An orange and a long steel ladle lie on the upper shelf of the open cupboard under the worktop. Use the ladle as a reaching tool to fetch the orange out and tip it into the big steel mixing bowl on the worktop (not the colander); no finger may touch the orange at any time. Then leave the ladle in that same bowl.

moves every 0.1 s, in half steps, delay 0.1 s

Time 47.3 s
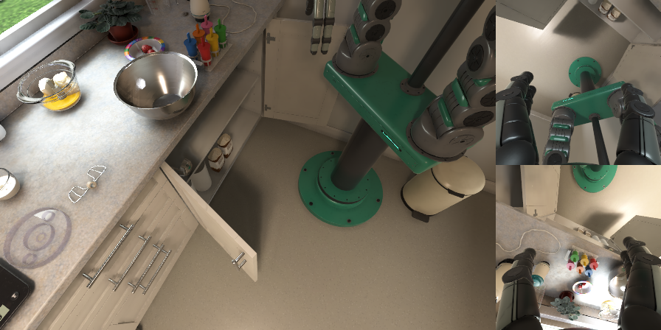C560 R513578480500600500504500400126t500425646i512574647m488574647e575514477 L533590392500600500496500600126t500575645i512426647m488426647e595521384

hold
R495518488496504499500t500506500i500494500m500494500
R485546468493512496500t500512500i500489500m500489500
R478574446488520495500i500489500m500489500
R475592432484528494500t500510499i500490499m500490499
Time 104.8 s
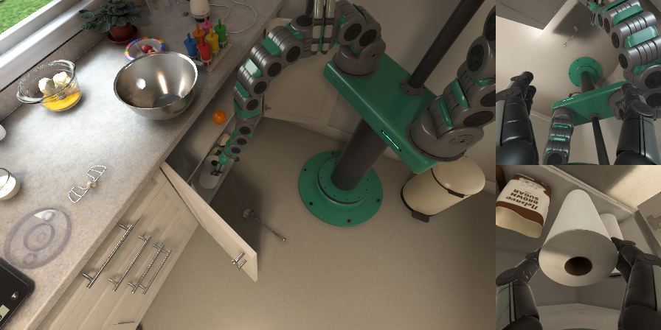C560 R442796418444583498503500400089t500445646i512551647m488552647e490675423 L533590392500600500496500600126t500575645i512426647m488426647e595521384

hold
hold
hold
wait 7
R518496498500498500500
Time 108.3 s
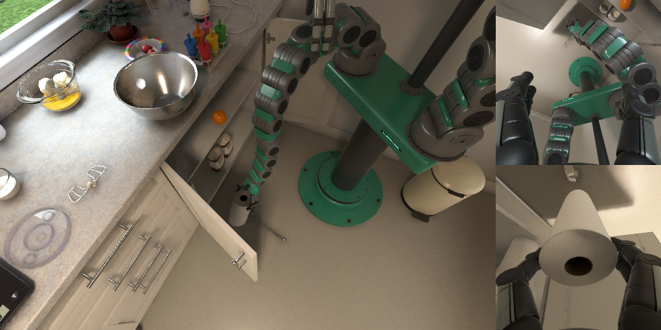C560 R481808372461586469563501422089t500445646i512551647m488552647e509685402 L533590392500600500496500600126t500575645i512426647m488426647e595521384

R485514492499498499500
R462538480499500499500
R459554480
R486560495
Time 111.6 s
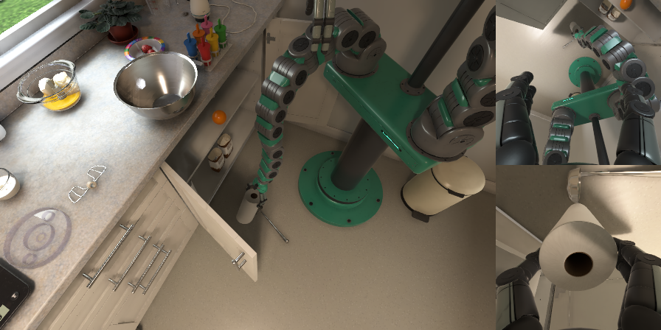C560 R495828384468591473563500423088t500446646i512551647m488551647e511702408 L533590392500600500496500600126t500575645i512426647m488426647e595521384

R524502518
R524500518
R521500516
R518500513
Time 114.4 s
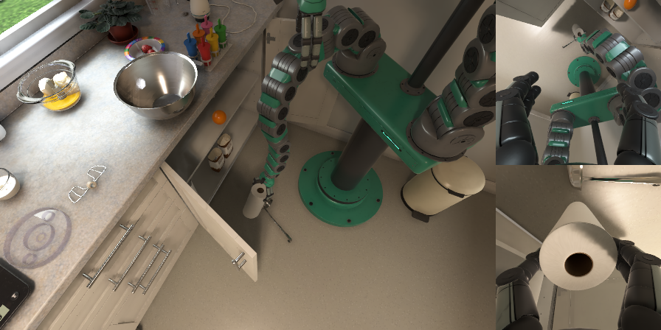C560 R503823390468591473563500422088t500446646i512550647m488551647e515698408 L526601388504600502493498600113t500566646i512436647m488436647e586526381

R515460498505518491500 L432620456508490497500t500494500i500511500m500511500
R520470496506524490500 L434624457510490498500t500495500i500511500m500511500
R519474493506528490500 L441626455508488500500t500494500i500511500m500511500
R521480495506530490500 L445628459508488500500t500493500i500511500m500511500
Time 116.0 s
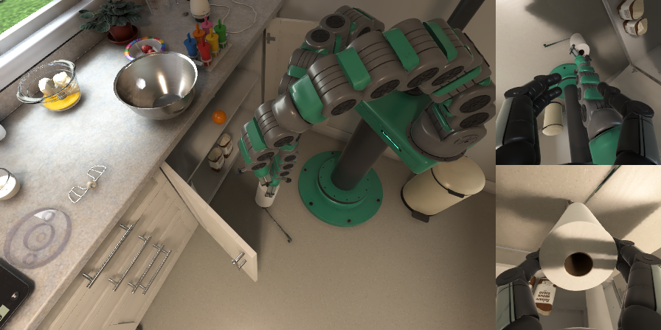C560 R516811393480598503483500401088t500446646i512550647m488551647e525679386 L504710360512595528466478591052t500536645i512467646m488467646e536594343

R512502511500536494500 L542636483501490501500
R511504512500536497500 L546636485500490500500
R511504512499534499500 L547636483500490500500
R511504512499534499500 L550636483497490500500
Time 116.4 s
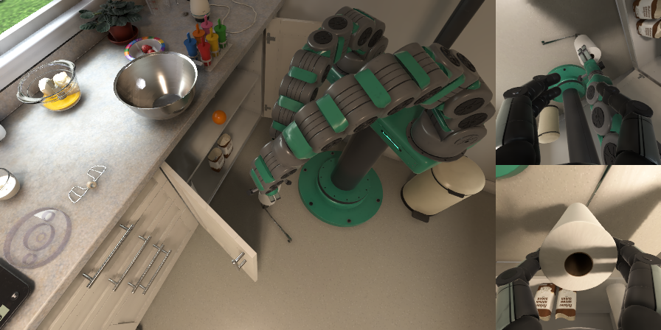C560 R518811396485599507459500409088t500446646i512550647m488551647e524680385 L513738356512594531460476588052t500535645i512466646m488466646e533616336

R511504512500536497500 L551632484497490500500
R509504511498536496500 L554632484494490500500
R509504511497534497500 L556630485493490502500
R511504512499534499500 L557632487492490500500
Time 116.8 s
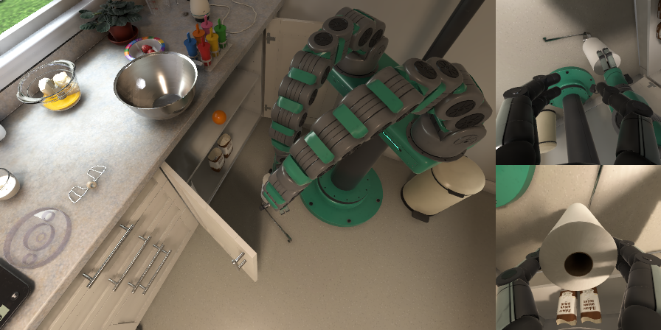C560 R520812398489599510437501422088t500446646i512550647m488551647e523680385 L523765353511594531454477586052t500535645i512466646m488466646e534639332

R511504512499532499500 L557626487490490499500
R508504509500526497500 L549606487489490501500
R506504508500520497500 L539582489490492502500
R503502503499512499500 L520544496493496502500
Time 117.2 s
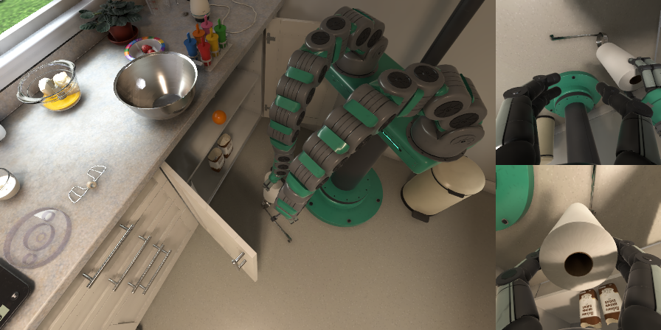C560 R522813400492599511422501438088t500446646i512550647m488551647e522681387 L535791350510596527448482583052t500535645i512466646m488466646e536661335

R501500501 L508518500
R500498500
hold
hold
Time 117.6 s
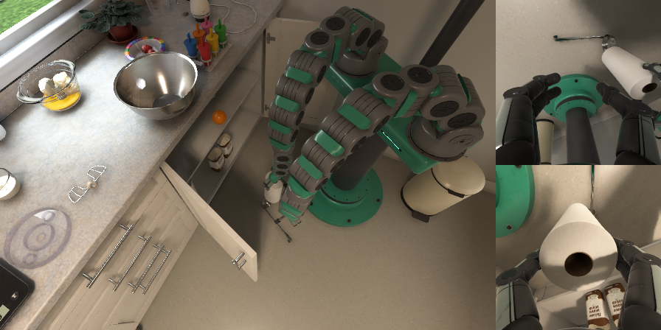C560 R523814401493599511419501442088t500446646i512550647m488551647e522682388 L537796350509597525446484583052t500535645i512466646m488466646e537666337

hold
R497514500499498499500
R496528502496498499500
R497534503497498500500
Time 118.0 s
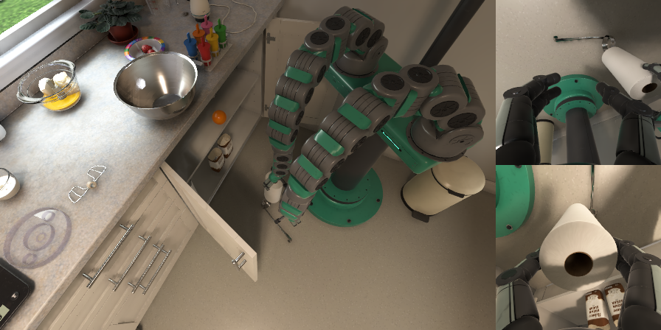C560 R523815401493599510419501442088t500446646i512550647m488551647e521683388 L537796350509597524446484583052t500535645i512466646m488466646e537666337

R500532503
R501528501
R500520500
R499512499 L500500500
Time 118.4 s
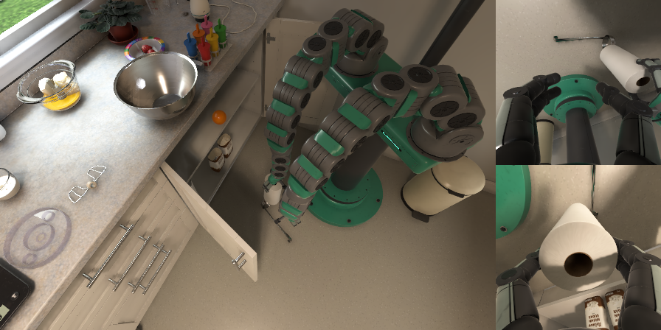C560 R522821401494599509419500441088t500446646i512550647m488551647e520689391 L537796350509597524446484583052t500535645i512466646m488466646e537666337

R500510500
R497506497
R494500495
R490498491
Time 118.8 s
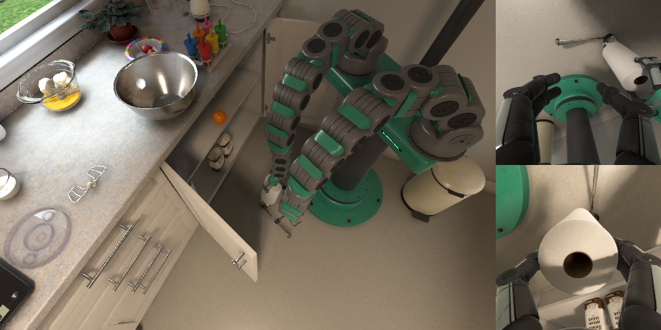C560 R522823401493599509419500441088t500446646i512551648m488552647e520691391 L537796350509597524446484583052t500535645i512466646m488466646e537666337

R485498487
R481500486
R481500486
R481500486
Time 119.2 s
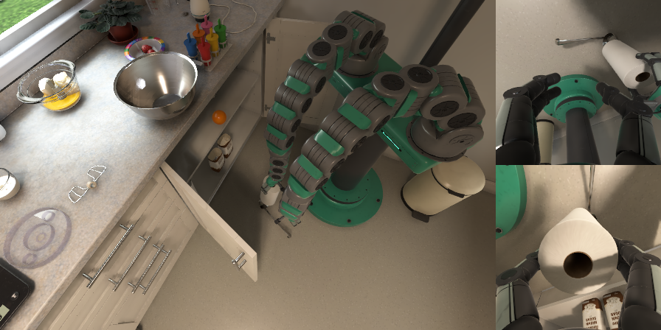C560 R519823399494599509419500441088t500446646i512550648m488552647e520691389 L537796350509597524446484583052t500535645i512466646m488466646e537666337

R481498486
R481498486e494498498
R479500487e483498504
R482500490e483500507
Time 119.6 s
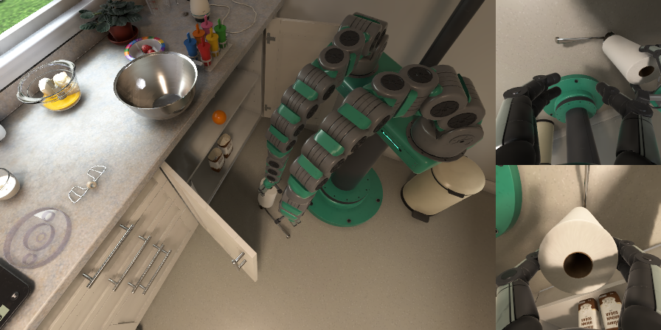C560 R515823396493599509419500441088t500446646i512551648m488552647e521690386 L537796350509597524446484583052t500535645i512466646m488466646e537666337

R488500489e488500505
hold
hold
R500500500
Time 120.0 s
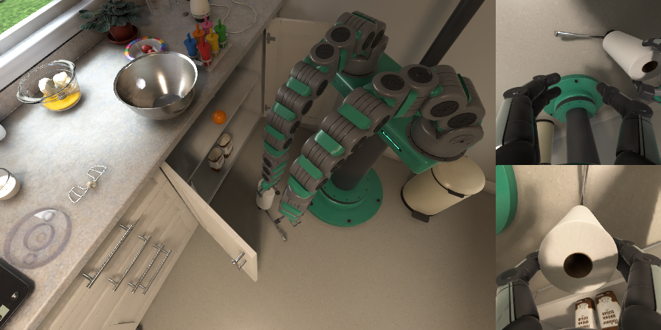C560 R513823394493599509419499441088t500446646i512551648m488552647e518690387 L537796350509597524446484583052t500535645i512466646m488466646e537666337

hold
hold
hold
hold
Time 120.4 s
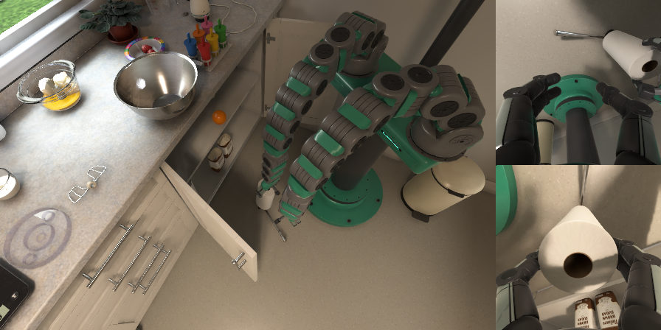C560 R513823394493599509419500441088t500446646i512551648m488552647e518690388 L537796350509597524446484583052t500535645i512466646m488466646e537666337

hold
hold
R503498503
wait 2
R501500501
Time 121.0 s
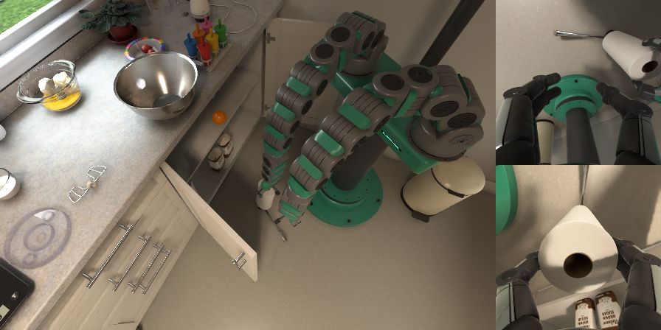C560 R513822394493599509419500441088t500446646i512551648m488552647e518690388 L537796350509597524446484583052t500535645i512466646m488466646e537666337

hold
R498502506
R492504512501500499500
R487504521503500497500
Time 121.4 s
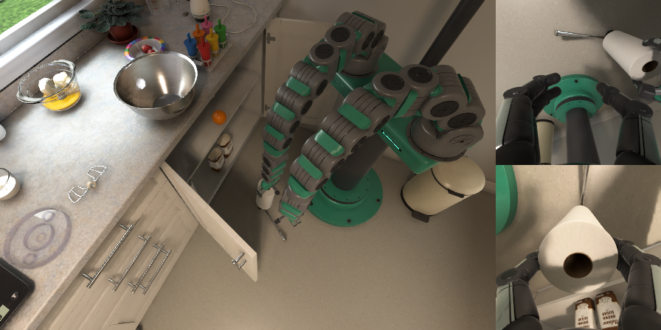C560 R512823395493599509419500441088t500446646i512551648m488552647e518690388 L537796350509597524446484583052t500535645i512466646m488466646e537666337

R486504525
R485506526501500496500
R484508524
R483508525503500497500
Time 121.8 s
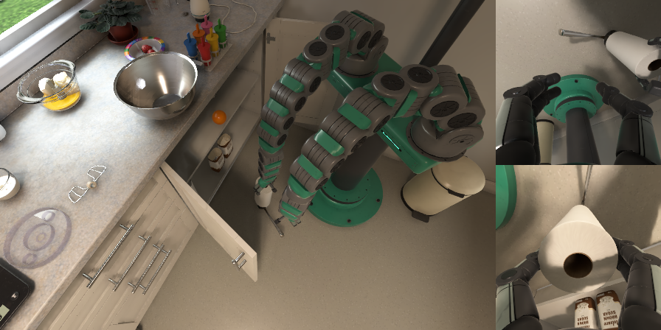C560 R509824399495599510419502441088t500446646i512551648m488552647e513691393 L537796350509597524446484583052t500535645i512466646m488466646e537666337

R487508521
R488508519501500499500
R490508518
R491510516
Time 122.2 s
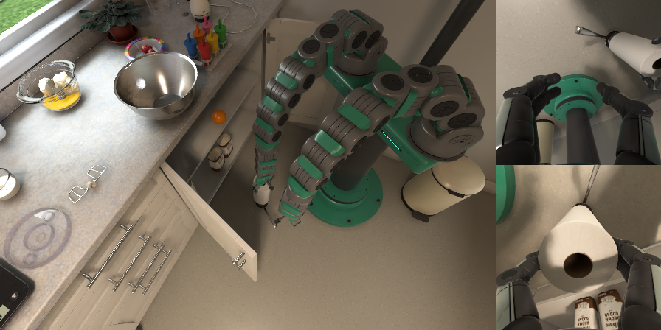C560 R506826403496599511420504441088t500446646i512551648m488552647e509693398 L537796350509597524446484583052t500535645i512466646m488466646e537666337

R491510513
R492508512
R492508509
R493508507
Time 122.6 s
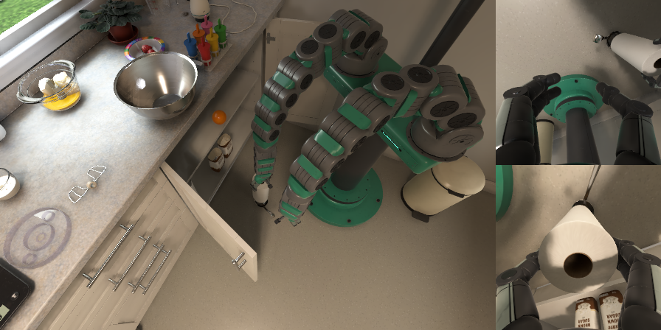C560 R505828406497599511420504441088t500446646i512551648m488552647e508695401 L537796350509597524446484583052t500535645i512466646m488466646e537666337

R493508507
R495506506
R496504504
R497504503
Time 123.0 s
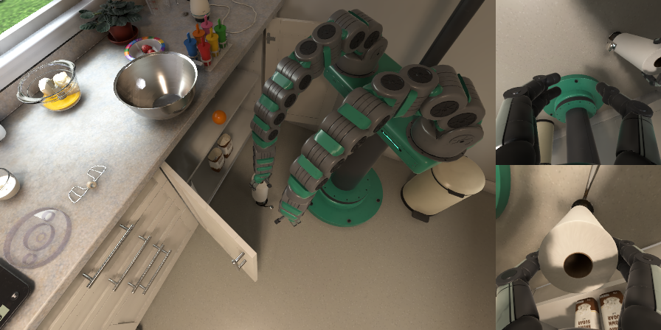C560 R504829408497599511420504441088t500446646i512551648m488552647e507697403 L537796350509597524446484583052t500535645i512466646m488466646e537666337

hold
hold
hold
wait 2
R499500499
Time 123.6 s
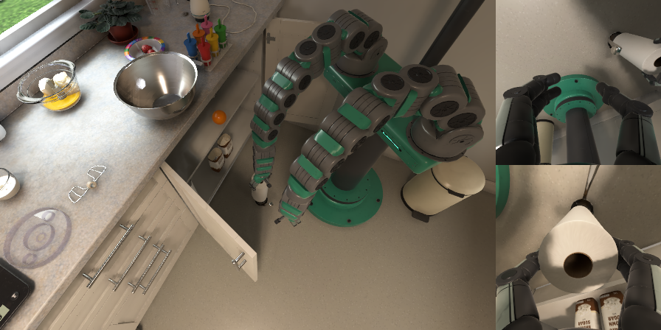C560 R504830408496599511420504441088t500446646i512551648m488552647e507697403 L537796350509597524446484583052t500535645i512466646m488466646e537666337

hold
hold
hold
R500500500500498500500 L491510510500502503500t500498500i500501500m500501500
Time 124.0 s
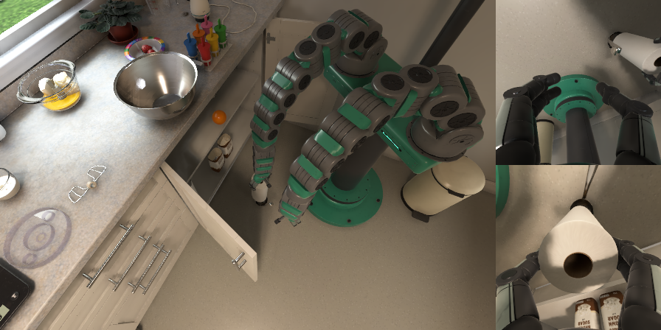C560 R504830408496599511420504441088t500446646i512551648m488552647e507697404 L537796350509597524446484583052t500535645i512466646m488466646e537666337

R500500500500494500500 L479520521499504507500t500495500i500504500m500504500
R501500501500488500500 L468530533498506511500t500499500i500501500m500501500
R501500501500484500500 L461536538497508516500
R503500503500480500500 L460538539497508516500
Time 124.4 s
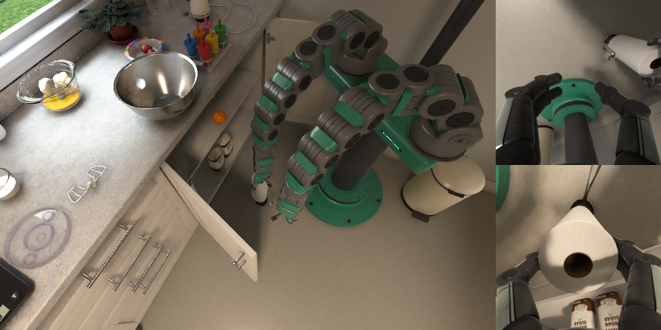C560 R504830408496599511423504436088t500446646i512551648m488552647e507697403 L532801355505597524450482585048t500533645i512468646m488468646e536670342

R504500501500478500500 L463540539497508516500
R503498503500476500500e513500485 L464540540497506516500
R503498503500476500500e512500487 L464538540497506516500
R504498501500478500500e507500495 L471534536498504511500
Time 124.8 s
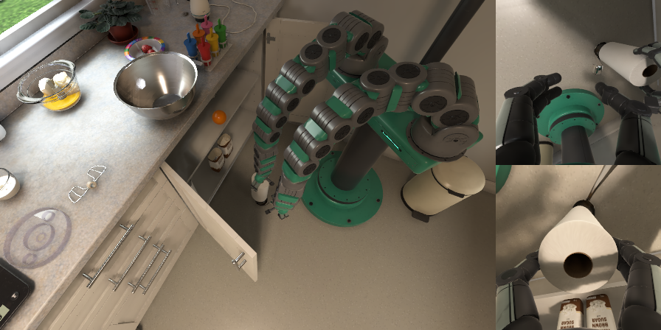C560 R504830409494599510434504425088t500446646i512551648m488552647e509698401 L524809363496598522457479588050t500534645i512467646m488467646e535678356

R504500501500482500500e499500504 L478530531499502507500e496532537
R501500501501488501500e496500510 L485528529e493528526
R501500501500492500500e495500512 L490528526500500503500e493526517
Re495500509 L491524522e494522513
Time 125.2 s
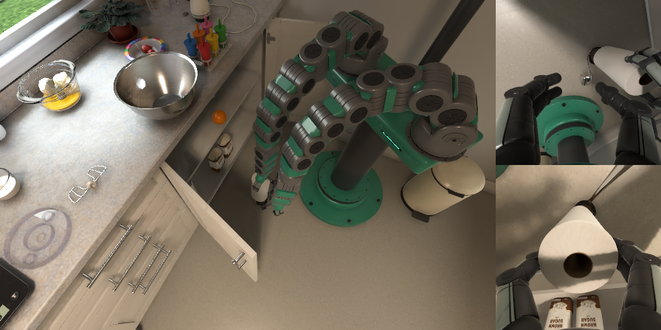C560 R505830409493599509444504417088t500446646i512551648m488552647e509698402 L519816370492597521459478589050t500534645i512467646m488467646e533687365

R501498501500498500500 L494518516e493518507
L496510507
hold
R500500500
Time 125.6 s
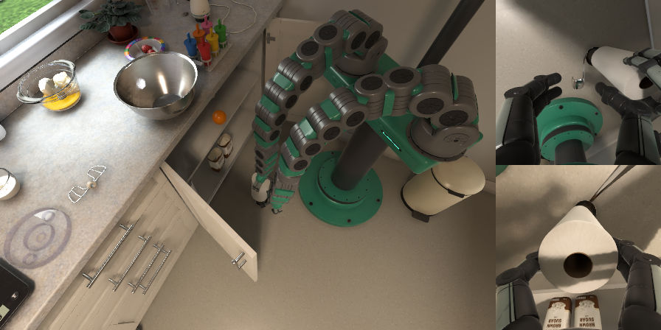C560 R505830409493599509445504417088t500446646i512551648m488552647e509697403 L519819372492597521459477589050t500534645i512467646m488467646e532689366

hold
hold
hold
hold
L505510507499494499500
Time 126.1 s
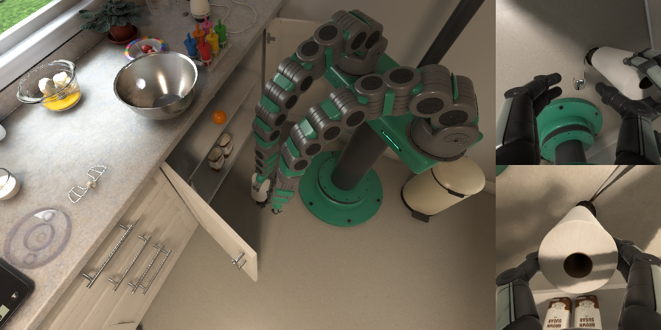C560 R505830409493599509444504417088t500446646i512551648m488552647e509697403 L519819372492597521459477588050t500534645i512467646m488467646e532689366

L508518512499488499500
L509522514499488499500
L505520510499490499500
L500522508t500497500i500503500m500503500
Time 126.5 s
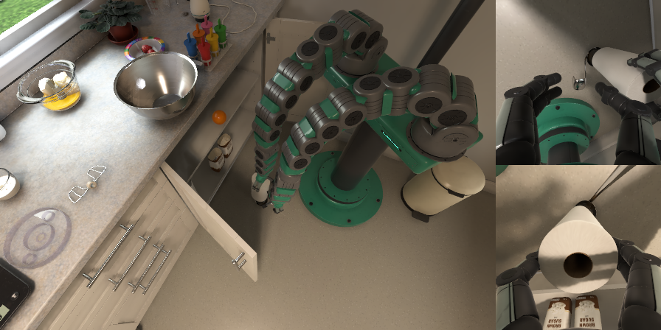C560 R505830409493599509444504417088t500446646i512551648m488552647e509697403 L520822374491598520453479586050t500534645i512467646m488467646e533692369

L499524507t500498500i500502500m500502500
L498524506e499522499
L499520504t500495499i500504499m500504499e498518493
L499514501t500500501i500500501m500500501
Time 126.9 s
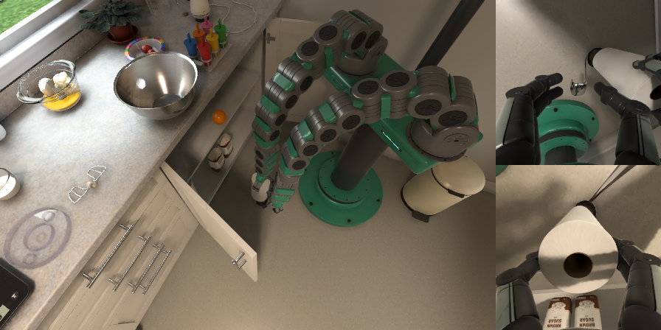C560 R505830409493599509444504417088t500446646i512551648m488552647e509697403 L520827375492598519452479585046t500532645i512469646m488469646e533696371

Lt500497500i500503500m500503500
Lt500499501
L501502501t500497499
Lt500493499i500505499m500505499
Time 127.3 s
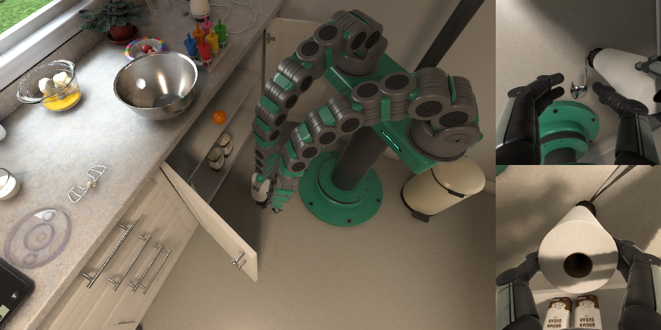C560 R505830409493599509444504417088t500446646i512551648m488552647e509697403 L520828375491598519452479585041t500529645i512471646m488471646e533698370

L500500500t500496500i500504500m500504500
Lt500496500i500504500m500504500
Lt500497501i500504501m500504501
Lt500496500i500504500m500504500
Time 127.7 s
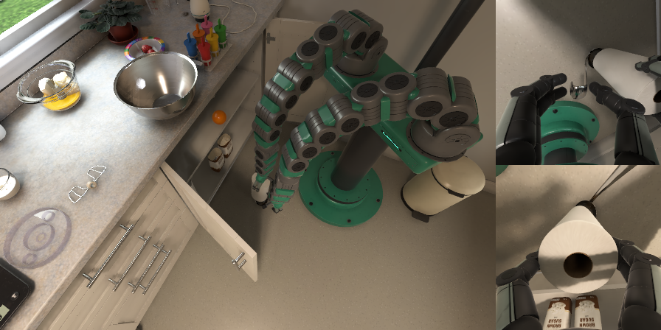C560 R505830409493599509444504417088t500446646i512551648m488552647e509697403 L520829375491598519452479585032t500524645i512475646m488475646e533698370

Lt500496500i500505500m500505500
Lt500495500i500505500m500505500
Ri500487499m500489499 Li500505500m500505500
Lt500496500i500505500m500505500
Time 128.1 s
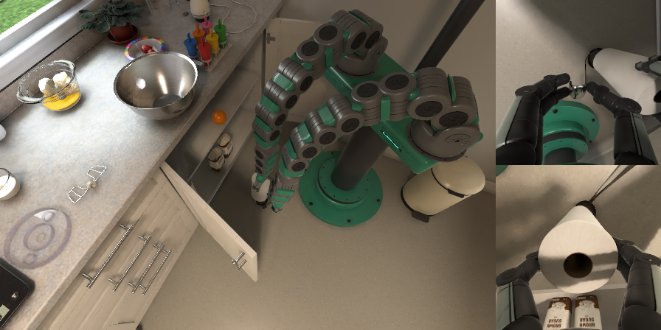C560 R505830409493599509444504417088t500446646i512551648m488552647e509697403 L520829375491598519452479585021t500519645i512481647m488481647e533698370

Lt500501500i500501500m500505500
Lm500505500
Lt500496499i500504499m500502499
Lt500490497i500506498m500503498
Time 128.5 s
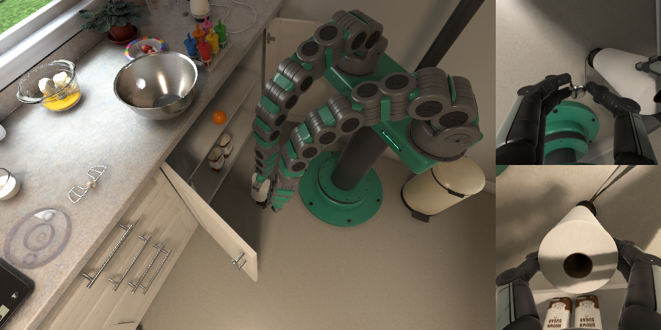C560 R505830409493599509444504417088t500446646i512551647m488552646e509697403 L520829375491598519452479585020t500520646i512481647m488485647e533698370

Li500507498m500504498
Lm500505498
Lt500493498i500508498m500506498
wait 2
R499494501
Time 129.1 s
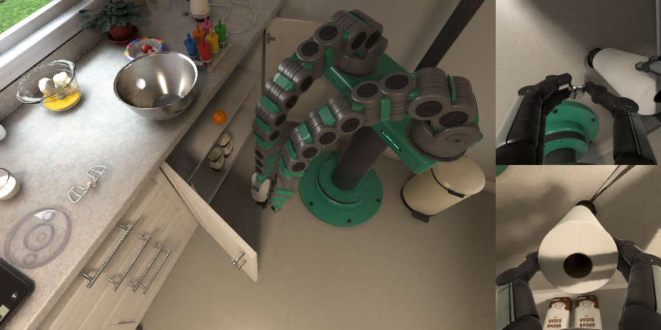C560 R505830409493599509444504417088t500446646i512551647m488552646e509697403 L520829375491598519452479585016t500518645i512482647m488486646e533698370

R497488503
R495482512
R491480519
R485480532 L500498500499500499500
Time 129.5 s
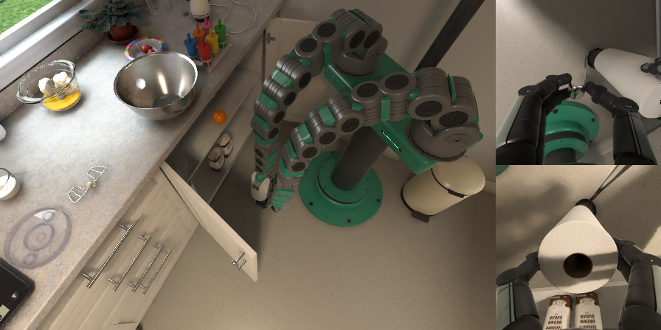C560 R504827411493599509444504417088t500446646i512551647m488552646e506694406 L520829375491598519452479585016t500517645i512482647m488486646e533698370

R481480539 L500494500497500497500
R479480545 L501488501491500495500
R479482545 L503484500488500492500i500508497m500503499
R479482548 L504480493487500491500t500492497
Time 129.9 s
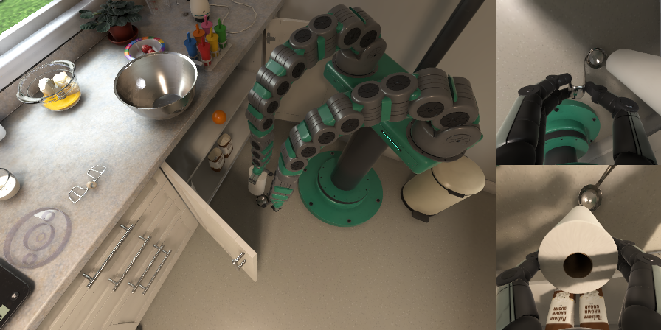C560 R500823419493599509445503417088t500446646i512551647m488552646e502691412 L520827376494599516451483586016t500518645i512482647m488486646e532697371

R480480546 L504474490484500491500t500491497i500509497m500504499
R483480541 L503470487481500491500
R484480536 L506468484482500490500i500509497
R483480531 L511470478484500491500t500492497i500509497m500504499e507474544
